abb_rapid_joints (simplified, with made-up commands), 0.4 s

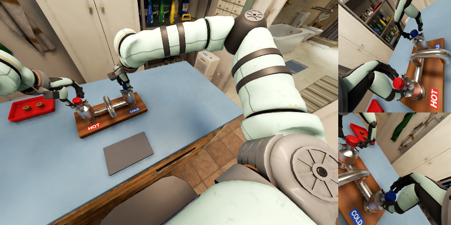R joints 109 58 -90 106 90 -71 86, 556 -90 145, 0 -2 -100, 97 25 -1, 34, tips 13 16 104, 20 63 106, 5 62 105. L joints 99 61 -79 107 94 -67 62, 546 90 142, -1 1 -100, -86 52 1, 34, tips 13 -16 104, 20 -63 105, 6 -63 105. Torso joints 212. Base. Camera 147 -40 466, 49 -36 -79, -49 -87 8
T_ROB_R: MoveAbsJ [109.3,57.7,-90.4,106.3,90.5,-70.8,86.2], v10, fine, tool0;
T_ROB_R: g_MoveTo 33.9;
T_ROB_R: Set_thumb [12.6,16.1,104.5];
T_ROB_R: Set_index [20.4,62.7,105.8];
T_ROB_R: Set_middle [5.1,62.4,105.0];
T_ROB_L: MoveAbsJ [99.3,60.8,-79.0,106.6,93.8,-66.5,61.9], v10, fine, tool0;
T_ROB_L: g_MoveTo 33.9;
T_ROB_L: Set_thumb [13.2,-16.3,104.4];
T_ROB_L: Set_index [19.8,-62.8,105.2];
T_ROB_L: Set_middle [5.6,-62.8,105.1];
Set_torso [212.1];
Set_base [0.0,0.0,0.0];

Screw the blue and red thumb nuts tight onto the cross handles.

T_ROB_R: MoveAbsJ [95.7,59.2,-75.1,93.1,121.2,-62.2,5.4], v200, fine, tool0;
T_ROB_R: g_MoveTo 34.1;
T_ROB_R: Set_thumb [12.7,15.3,104.5];
T_ROB_R: Set_index [20.4,62.8,105.7];
T_ROB_R: Set_middle [5.1,62.9,104.9];
T_ROB_L: MoveAbsJ [113.5,49.6,-93.1,105.0,98.8,-95.8,130.6], v150, fine, tool0;
T_ROB_L: g_MoveTo 34.1;
T_ROB_L: Set_thumb [13.7,-16.2,104.4];
T_ROB_L: Set_index [19.8,-63.0,105.0];
Set_base [-0.1,-0.1,0.0];
